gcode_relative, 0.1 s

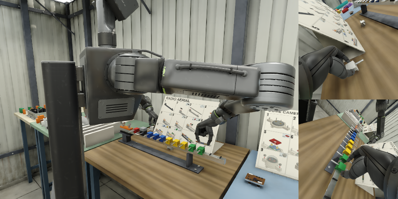R 430 -97 146, 1 3 -100, -34 94 2, 20, tips 12 17 105, 12 62 105, 6 37 62, -8 34 55, -18 33 49. L 459 452 42, -18 -11 -98, -53 85 0, 10, tips 12 -23 104, 14 -54 105, 5 -37 57, -8 -34 51, -18 -33 46. Base. Camera -86 -640 454, 42 89 -17, 90 -43 -1

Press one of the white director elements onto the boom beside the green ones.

T1 G91 G1 X-1.6 Y-14.4 Z6.1 A-0.3 B0.1 C-5.7 S19.2
T2 G91 G1 X1.4 Y3.5 Z19.8 A0.0 B0.0 C0.0 S0.0
T2 M100 (middle) 0.0 0.0 -1.1
T2 M100 (ring) 0.0 0.1 -1.4
